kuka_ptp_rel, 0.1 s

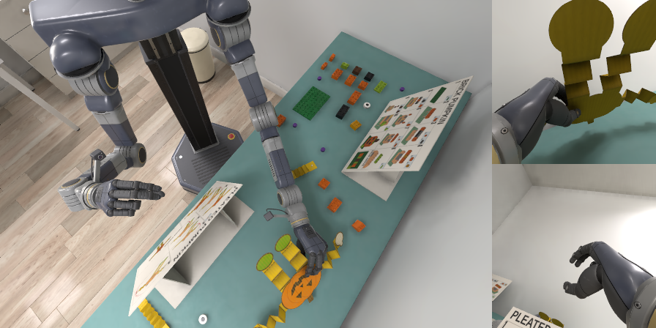R joints 26 28 -4 105 102 -66 -40, 491 -138 401, 43 87 -24, 27 13 95, 42, tips 15 18 124, 24 76 125, 6 75 125, -10 40 66, -22 39 59. L joints 6 44 -22 36 22 13 17, 801 144 107, 79 -32 -53, -61 -26 -75, 0, tips 15 -39 124, 23 -49 125, 6 -49 125, -10 -40 60, -20 -39 54. Torso joints 556. Base. Camera 711 9 920, -36 12 -93, 40 91 -4

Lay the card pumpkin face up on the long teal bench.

R: GRIP(41.3)
L: PTP_REL {A1 0.00, A2 0.41, A3 -0.82, A4 -1.89, A5 -0.21, A6 1.52, A7 1.03}
